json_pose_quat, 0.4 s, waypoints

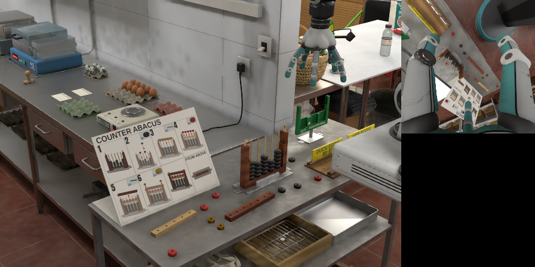R 480 -72 453, 0 0 -100, 0 100 0, 158, tips 0 -90 147, 85 -28 147, 53 73 147, -53 73 147, -85 -28 147. Base. Camera -607 1217 987, 73 -55 -41, -61 -80 0
{"arm": {"position": [0.480, -0.072, 0.453], "rotation": [0.002, 0.000, -1.000, 0.001], "gripper": 0.158, "thumb": [0.000, -0.090, 0.147], "index": [0.085, -0.028, 0.147], "middle": [0.053, 0.073, 0.147], "ring": [-0.053, 0.073, 0.147], "little": [-0.085, -0.028, 0.147]}, "base": [0.000, 0.000, 0.000]}

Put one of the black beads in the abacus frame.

{"arm": {"position": [0.478, -0.073, 0.454], "rotation": [0.000, 0.000, -1.000, 0.000]}, "base": [0.030, 0.006, 0.001]}
